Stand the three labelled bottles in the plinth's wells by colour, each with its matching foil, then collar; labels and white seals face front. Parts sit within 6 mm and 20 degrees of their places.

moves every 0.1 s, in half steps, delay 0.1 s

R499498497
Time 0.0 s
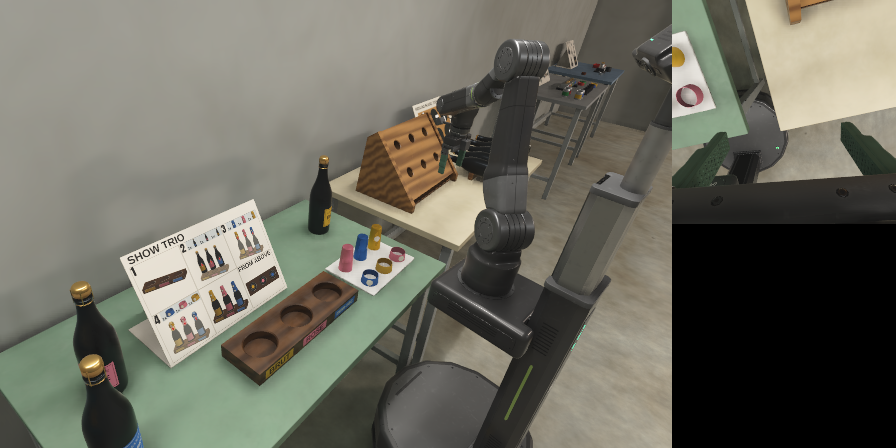C531 R618645606500600500571500570110e620536528

R493490490502502501500
R484476482503506503500
R470462464506510505500
R454454446508514506500
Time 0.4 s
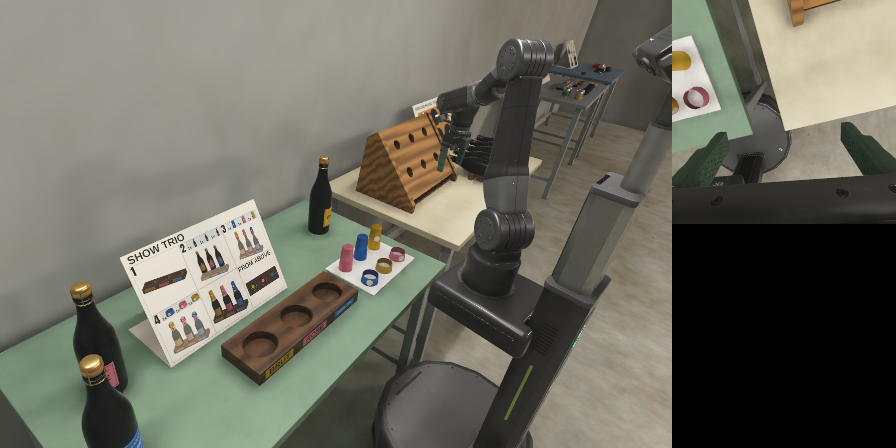C531 R616643605499600501573500568110e620535525

R443452432508516506500
R438456428507516508500
R437462427507514508500
R436468424508512506500
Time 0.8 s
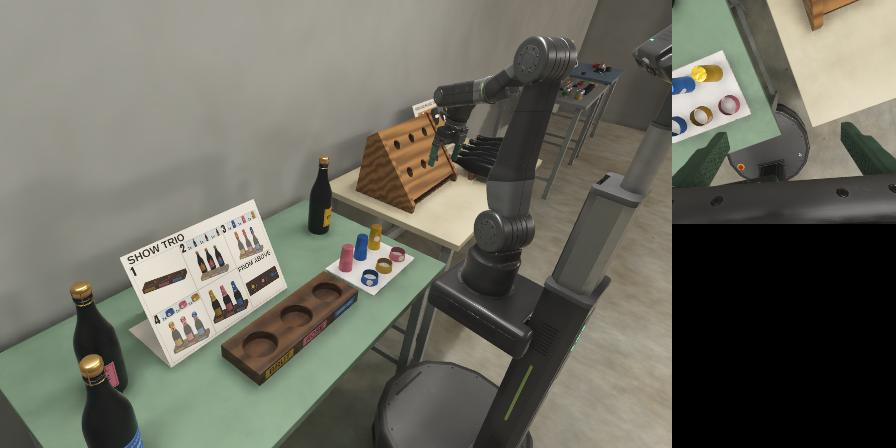C531 R603632589494599509581500558110e623531506

R435472422506512505500
R433474421506512505500
R432478423506512505500
R432480423506512505500
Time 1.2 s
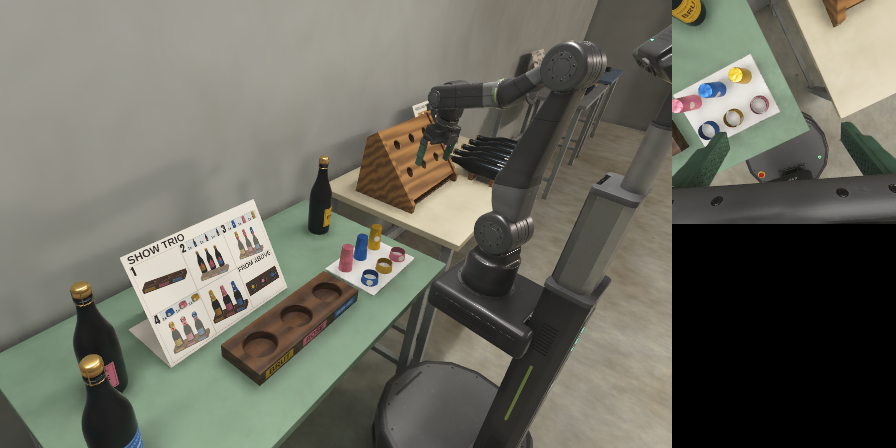C531 R589626572492598516586499551110e631531489

R434482424506512505500
R432482423506510505500
R432484423506510505500
R432486423505510504500
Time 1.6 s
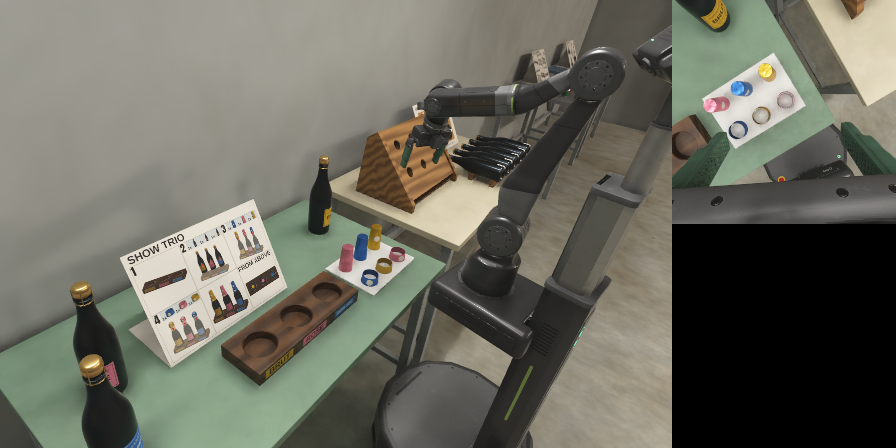C531 R576622557491597521590499544110e643532484

R433488421505510504500
R430488422505510504500
R430488422505510502500
R430490422505510502500
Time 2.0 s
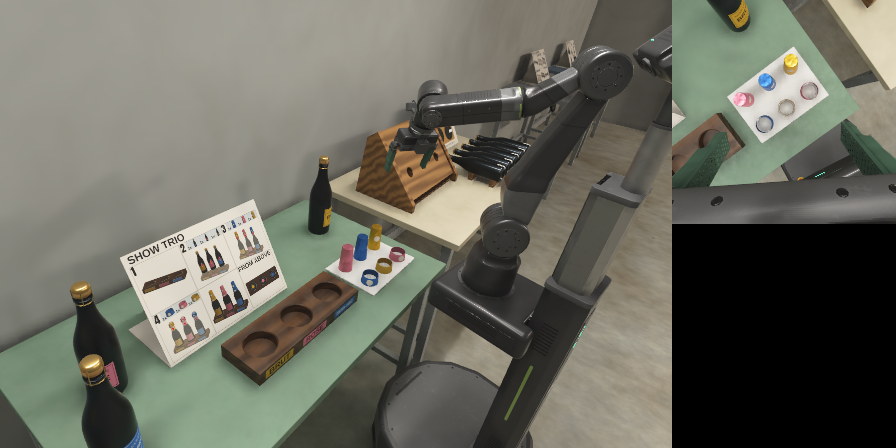C531 R560619537490596528594499535110e647532490

R431492420505510502500
R431492420505510504500
R431492420505510502500
R431490420505508502500
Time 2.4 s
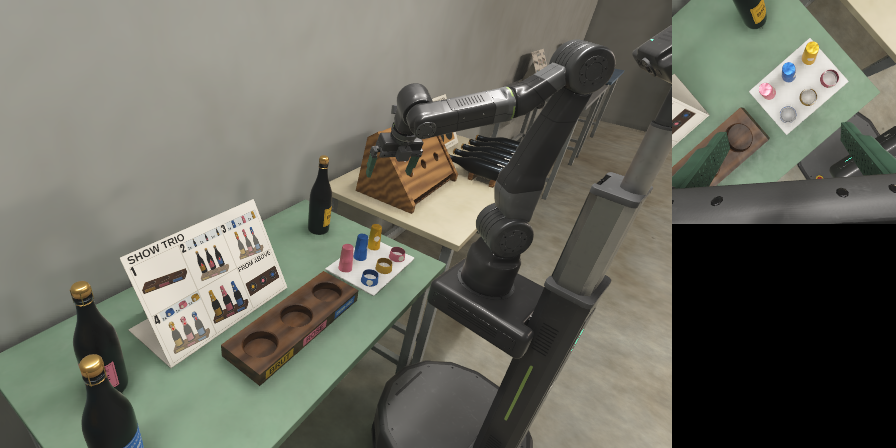C531 R547617522491594533596500528110e639531496

R430492422505508502500
R432494423505510502500
R431494420506510501500
R433494421506508501500
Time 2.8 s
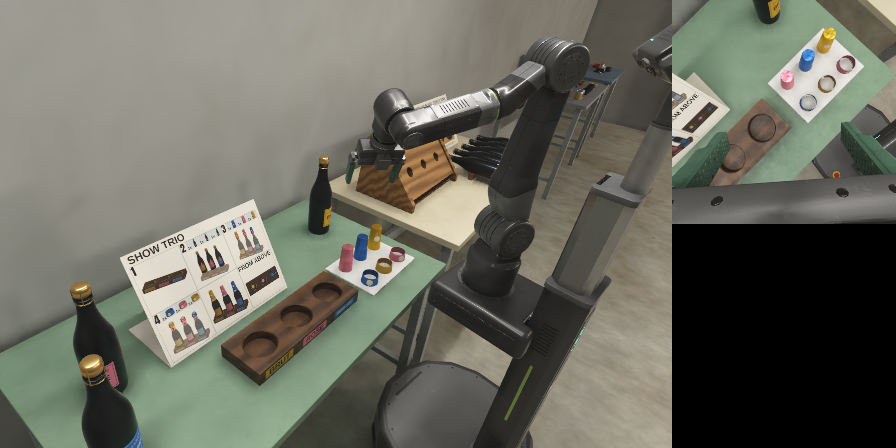C531 R531615502492592539598500520110e623531493

R435494422505508502500
R435494422505510502500
R434494424506510501500
R434496424506508501500
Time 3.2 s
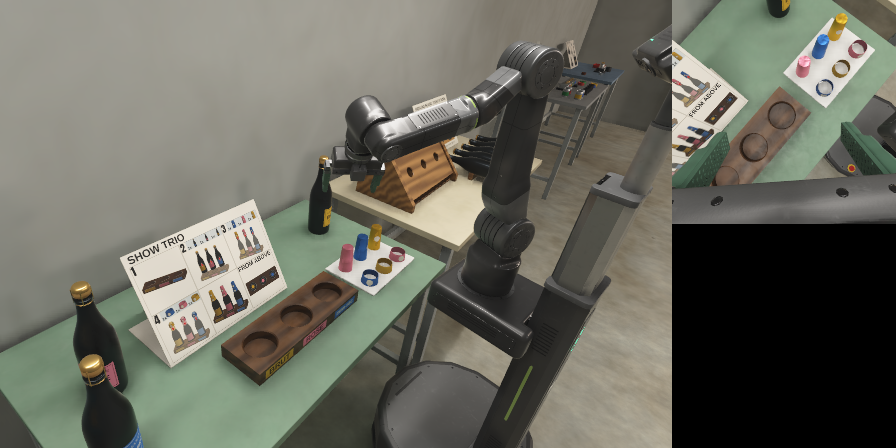C531 R516613484495590544599500513110e606533484

R436496423505508502500
R438494423505508502500
R437494425506508501500
R438496428504508500500
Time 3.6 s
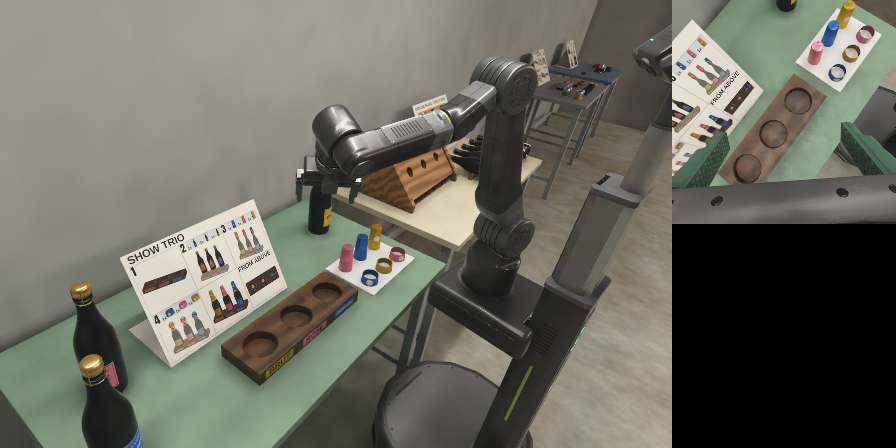C531 R502612467497587549600500506110e589540472

R450498440504508500500
R464498457
R481498478502502501500
R494498493
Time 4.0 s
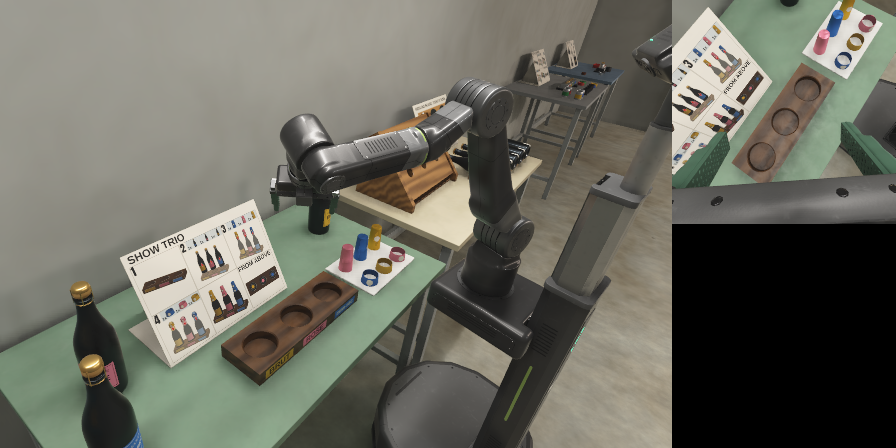C531 R492612454500586551600500502110e576549461

hold
hold
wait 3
R503498503
hold
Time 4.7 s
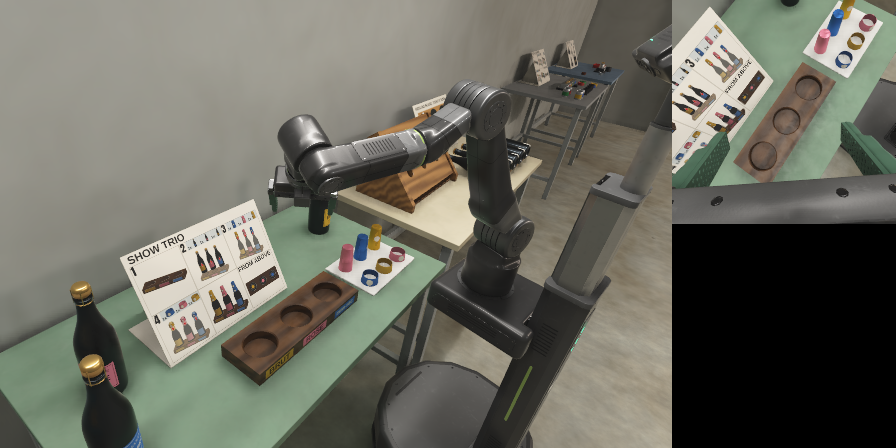C531 R492612454500586552600500501110e575550460

hold
R503498499
R510492487499494502500
R522484471499486502500
R536472450497478501500
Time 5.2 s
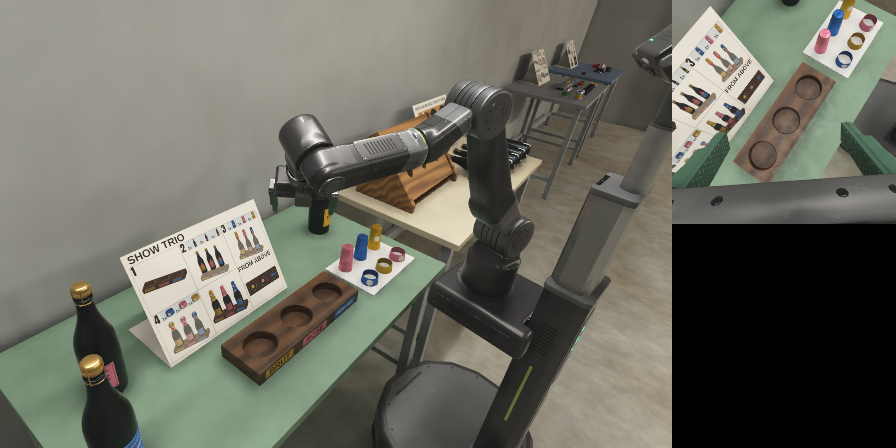C531 R492612453499586552600500502110e576550460

R543468434496472498500
R549464426496468498500
R550464424498466499500
R550462424498466499500
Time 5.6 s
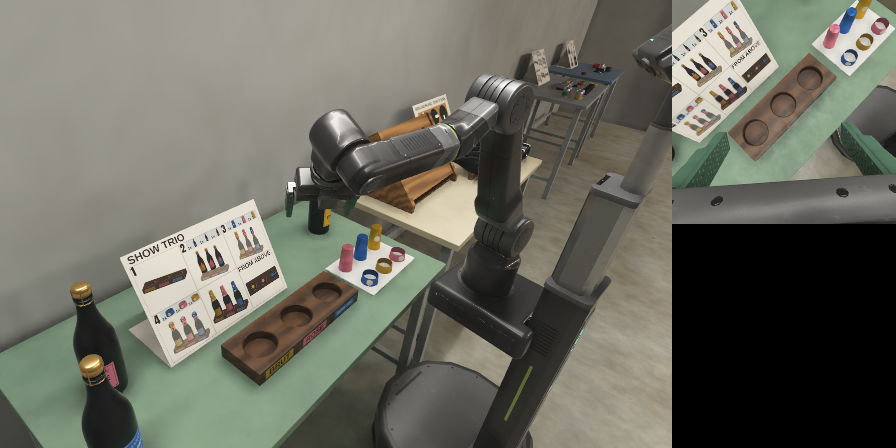C531 R501605439488587548597500523110e586546459

R550462424496466498500
R551462422496466498500
R551462422496466498500
R551462422496466498500
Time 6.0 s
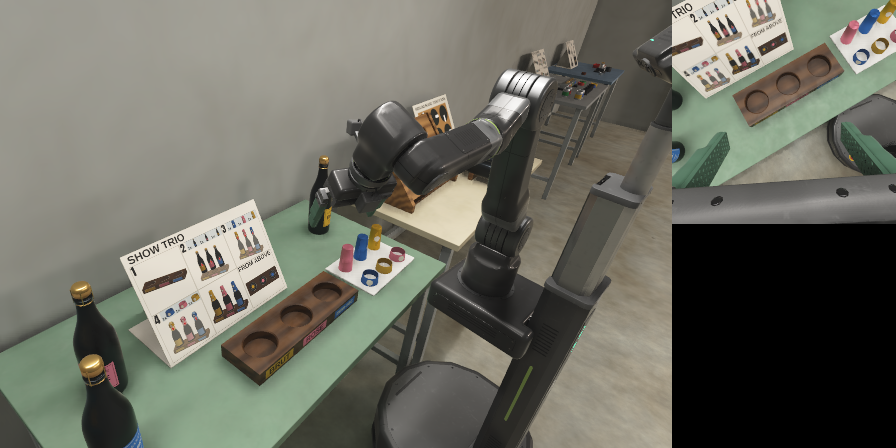C531 R512596422477588542588500548110e596543457

R550462424496468498500
R550462424497468497500
R552464425497466497500
R549466426496468498500
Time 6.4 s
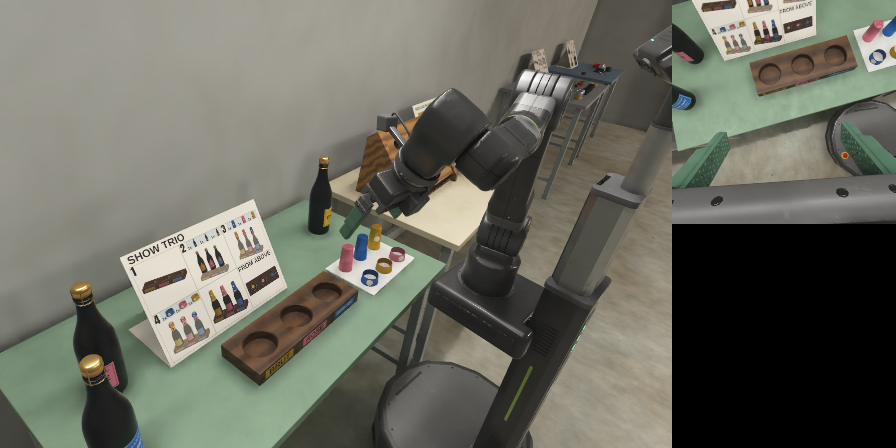C531 R524588404468589534573500569110e602542454

R547466431496470498500
R535474448499476497500
R524482467499484497500
R511492485
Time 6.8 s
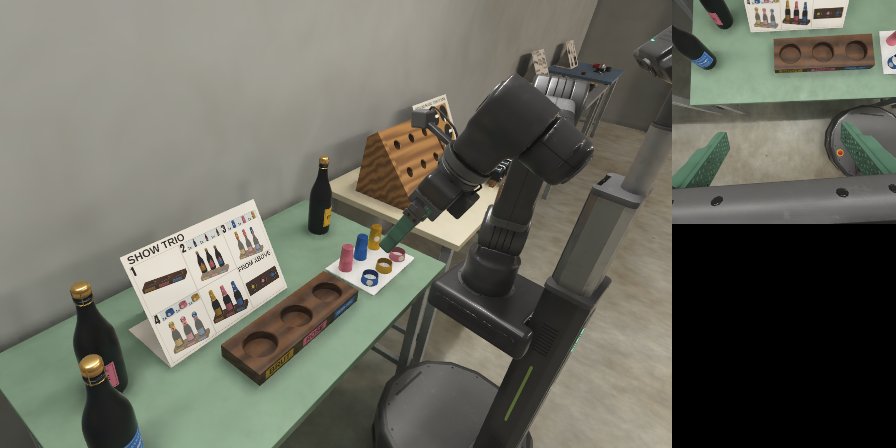C531 R534581389463590525556500583110e607543449

R503496499
hold
hold
hold
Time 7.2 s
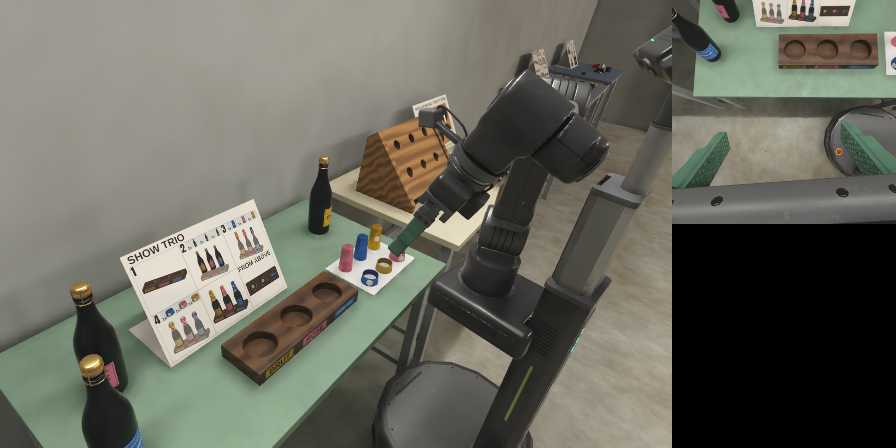C531 R535580386463590523553500585110e607543448

hold
hold
hold
R499498506
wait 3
R501500503 B500502500
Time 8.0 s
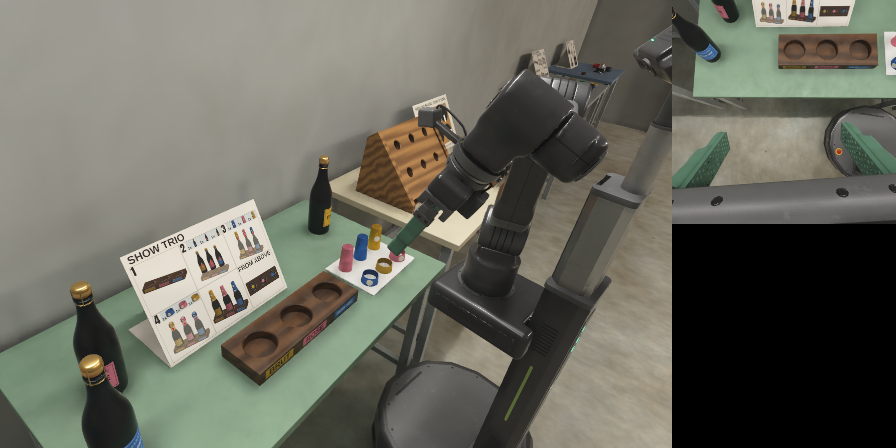C531 R535580387463590523553500585110e607543449

B500510500
B500520500
B500531500
B500540500
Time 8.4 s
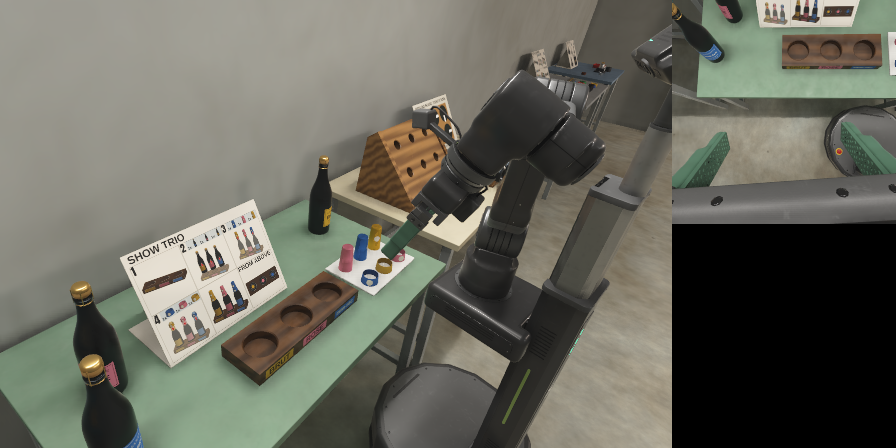C531 R533580384463590523553500585110e604543445

B500548500
B500555500
B500561500
B500564500
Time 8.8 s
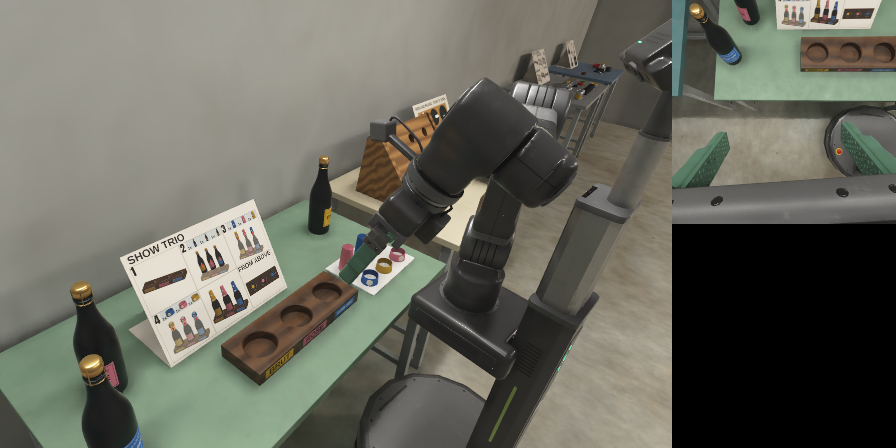C531 R518580369463590523553500585110e589543431

B500566500
B500566500
B500565500
B500562500
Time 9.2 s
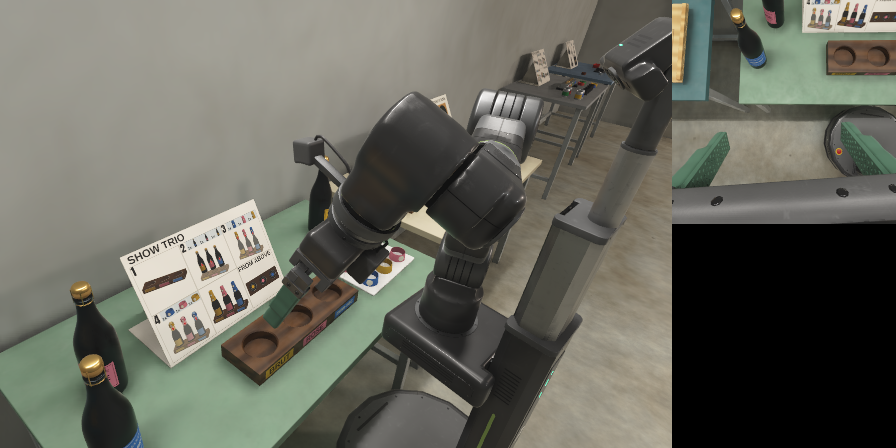C531 R494580346463590523553500585110e569543411

B499557500
B499551500
B500543500
B500534500
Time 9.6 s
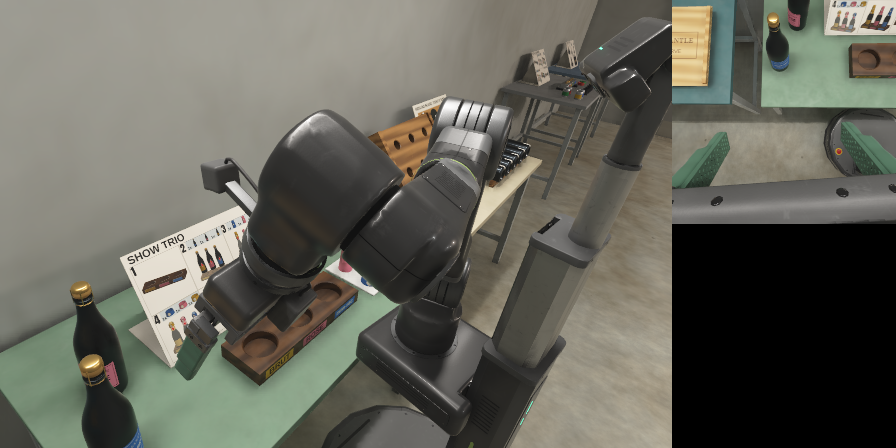C531 R477580329463590523553500585110e551543393

B500524500
B500514500
hold
R500498504
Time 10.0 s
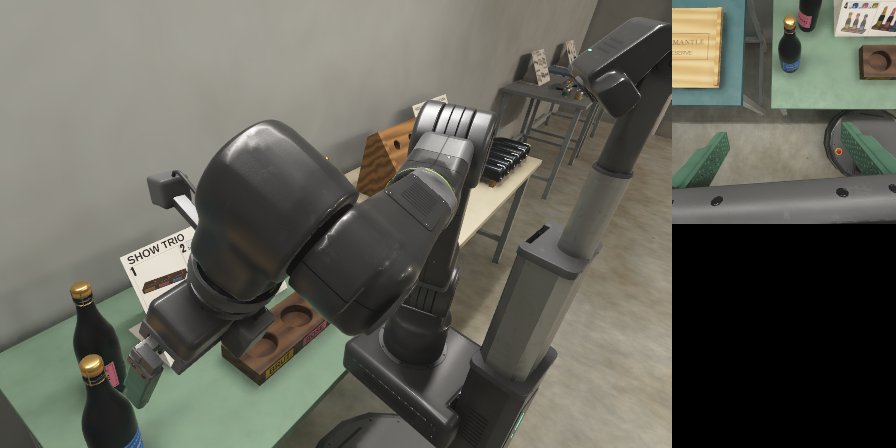C531 R471580323463590523553500585110e543543385

hold
hold
R486510511499500497466
R473522525499498497500
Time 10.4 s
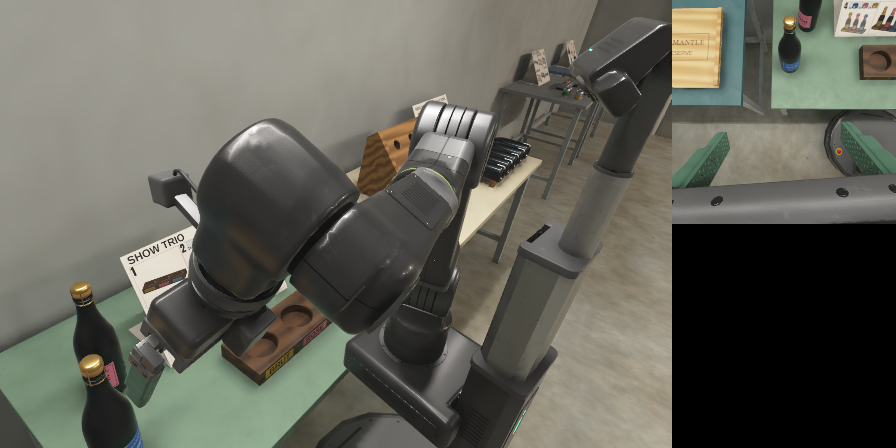C531 R471580323463590523553500585110e543543385

R456534539497496497500
R444542547494496493500
R437544552493496490500
R433544555494494489500
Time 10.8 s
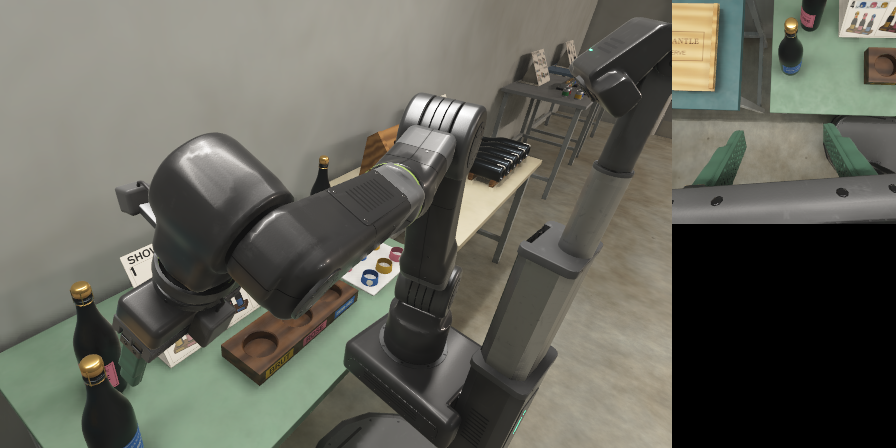C531 R460589331467592520551500586076e539542389

R432544557492494488500
R431544559492494488500
R434544558492492488500
R435546556492492488500
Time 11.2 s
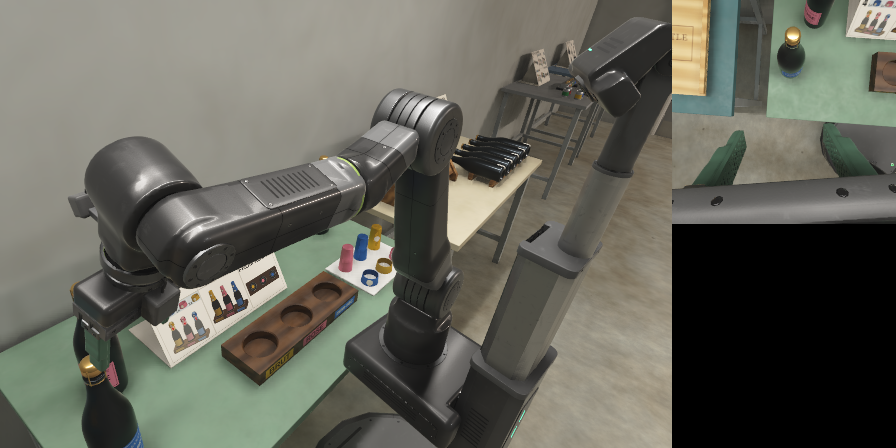C531 R446597342474596514547500588076e532542393

R437546557492494488500
R438550555493494486500
R437552552493492486500
R437554551494492489500
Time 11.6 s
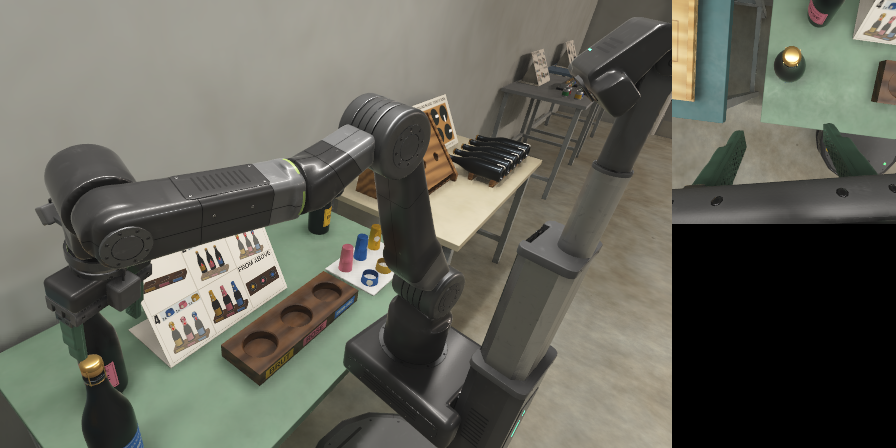C531 R432608353484598508542500591076e521546395

R440558550494494489500
R444562547495494487500
R450566541495494487500
R460566535494494489500
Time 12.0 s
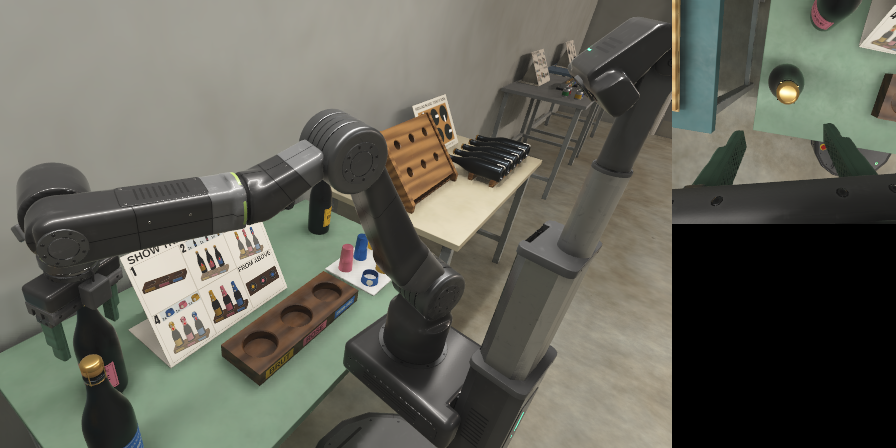C531 R417623365495600502537499593076e507553396

R474554523496496494500
R488540512499498497500
R500520504
hold
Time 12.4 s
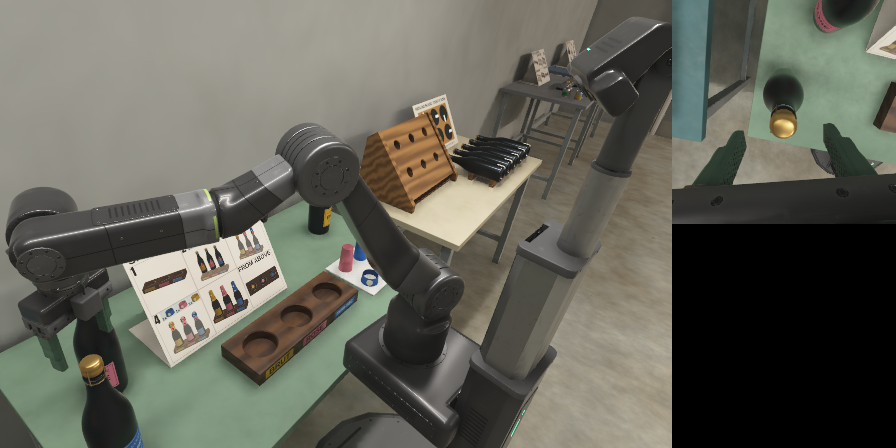C531 R411635369500600500534500594076e499559396

hold
hold
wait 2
R503498499
R503498497
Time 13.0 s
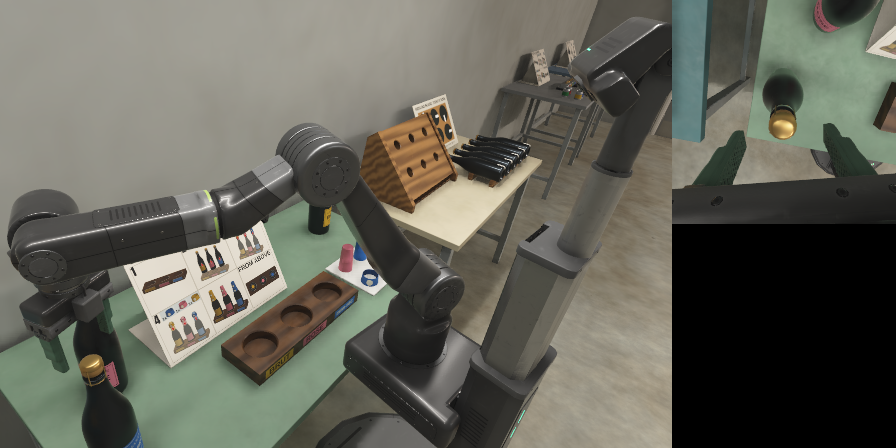C531 R412635369500600500534500594076e499559396

hold
hold
hold
R504512500498500499500
R507528499498500499478
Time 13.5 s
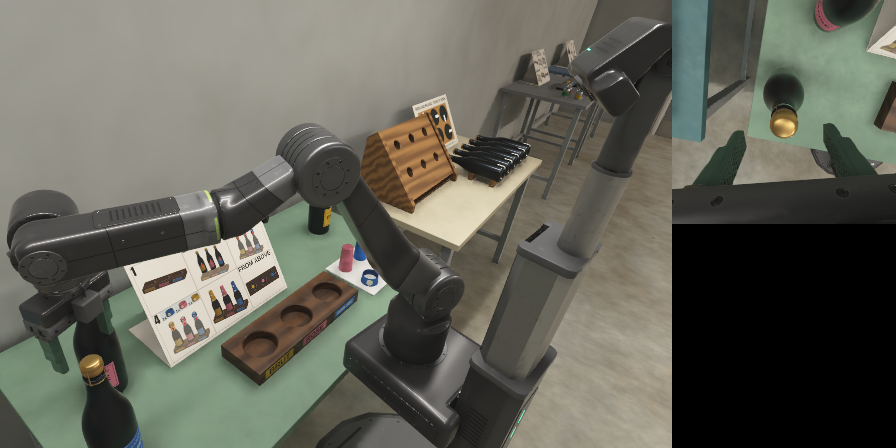C531 R412635368500600500534500594076e499559396

R504548500
R504558500
R502556501
R502546501
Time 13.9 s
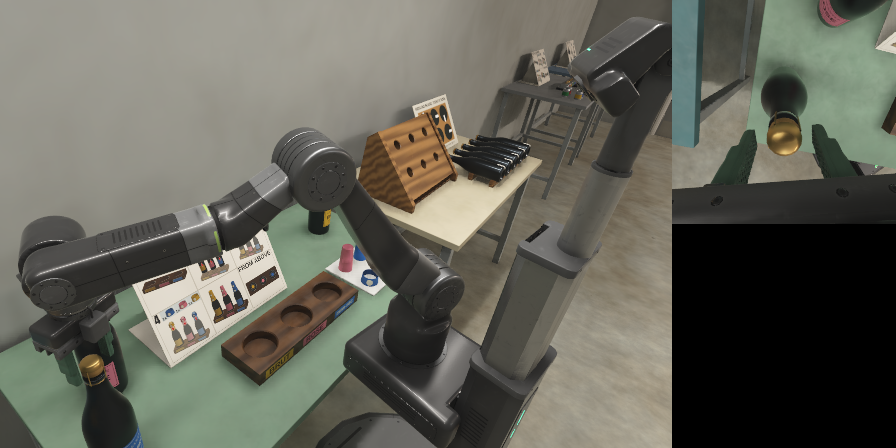C531 R413646368501600500534500594054e497560395

R504532502
R504520502500500500460
R502508501500500500460
R500504500499500502466
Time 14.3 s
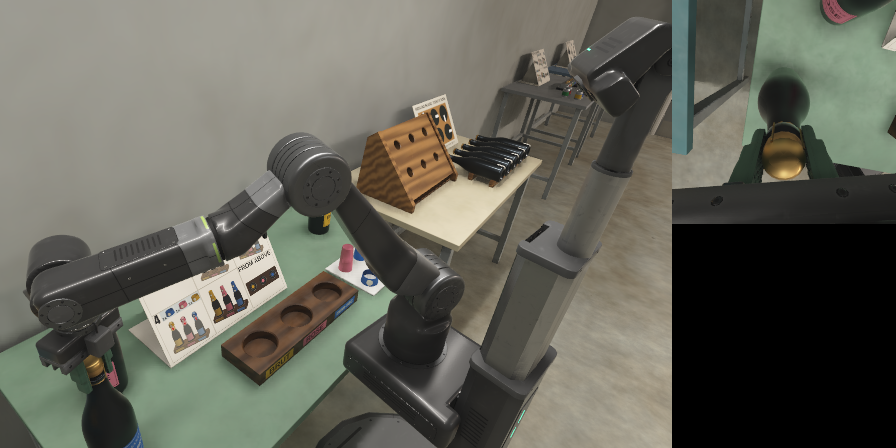C531 R413652368501600500534500594034e496562394

hold
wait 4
R502488501
R502470501500500500500
R502444501
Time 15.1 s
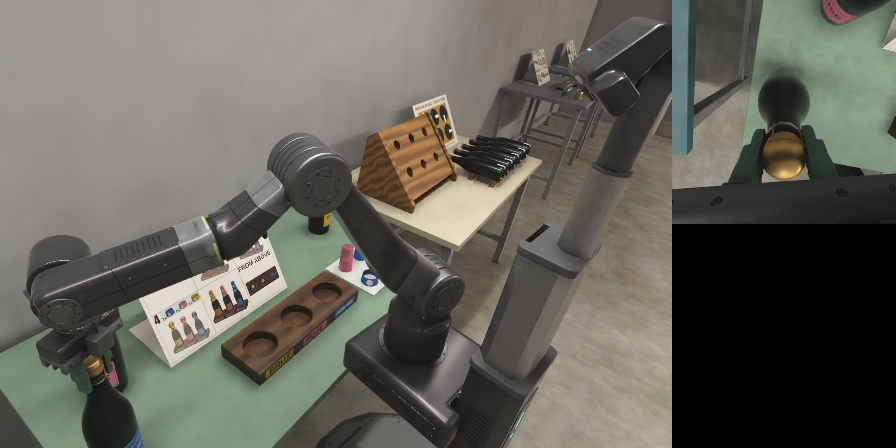C531 R413652368500600500534500594034e496562394

R501422503
R501430503
R502440501
R503460499
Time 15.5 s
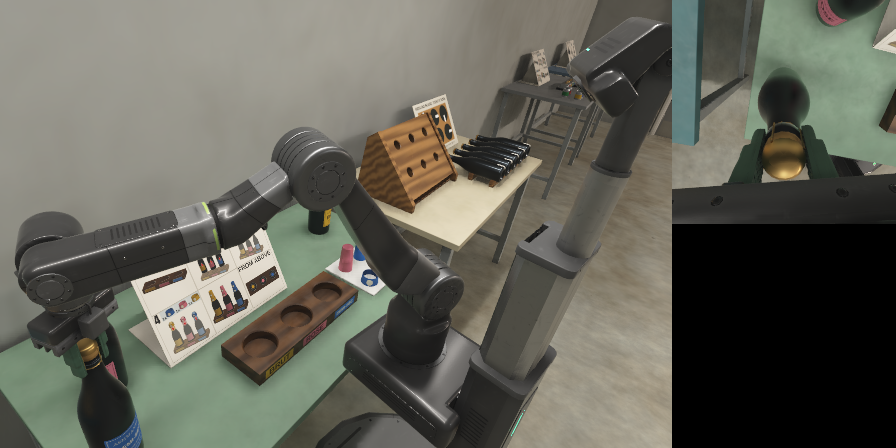C531 R413643368502600500534500594034e498560396

hold
hold
hold
R511482514
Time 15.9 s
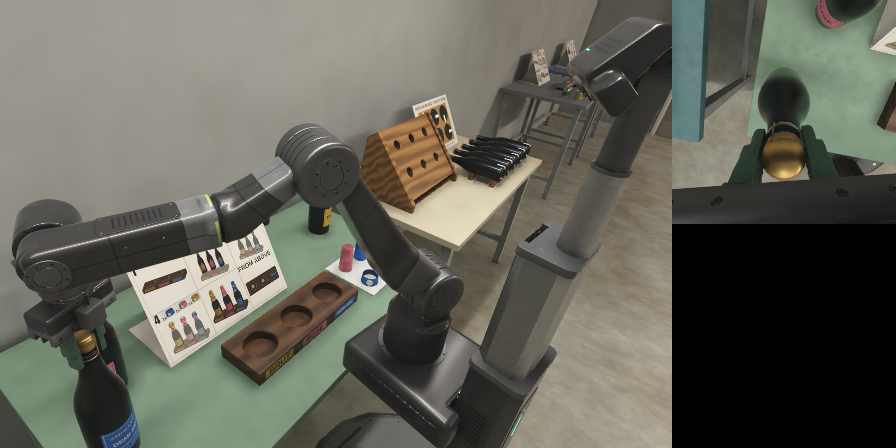C531 R413638368501600500534500594034e499559396

R523478530499502502500
R539472551500504500500
R551472563501506498500
R559472573501506498500
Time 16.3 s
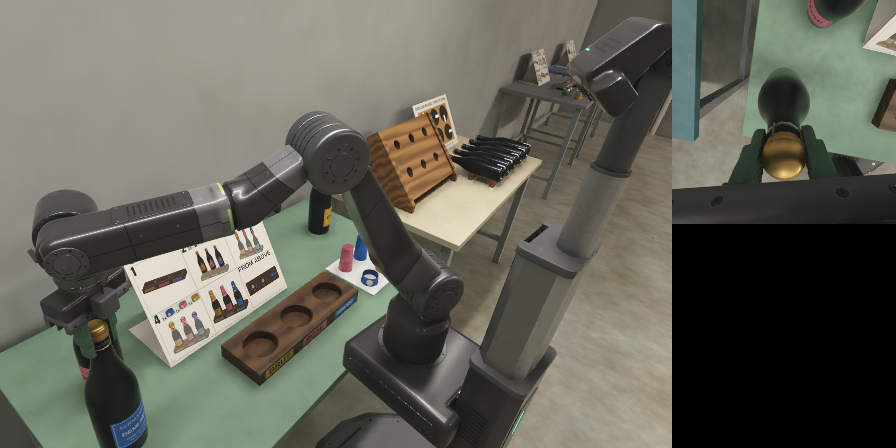C531 R417636374500600499535501593034e504554400

R562472581502506501500
R565470584500506500500
R567470585501506498500
R566472583501506498500
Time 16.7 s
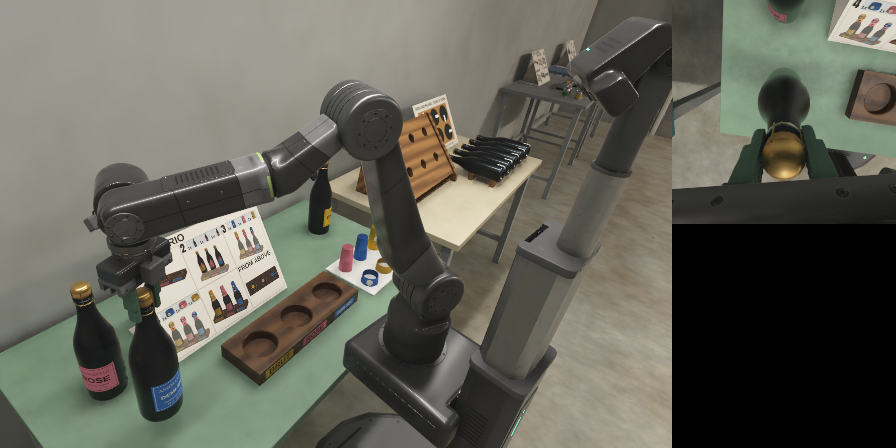C531 R429632392500600500540500592034e516544411

R563474584500506500500
R563472584500506500500
R565472584500506500500
R562474585500506500500
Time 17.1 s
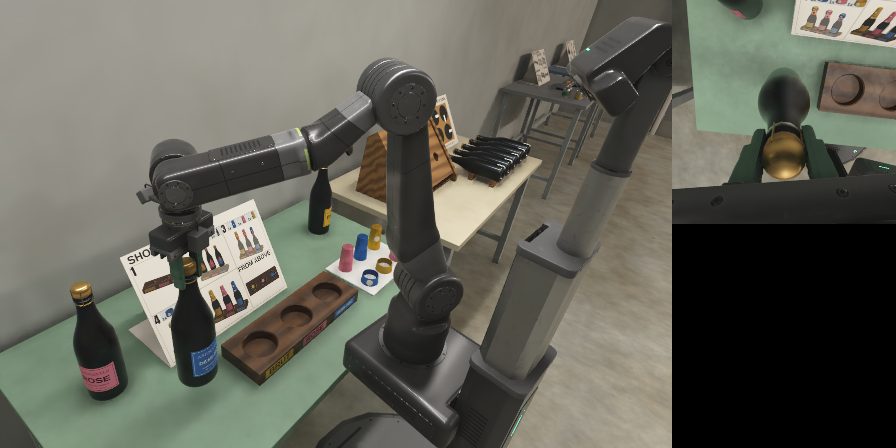C531 R441629408500600499544500590034e529537420

R562478585500506500500
R564484586500506500500
R565492584500506500500
R566496583500506500500
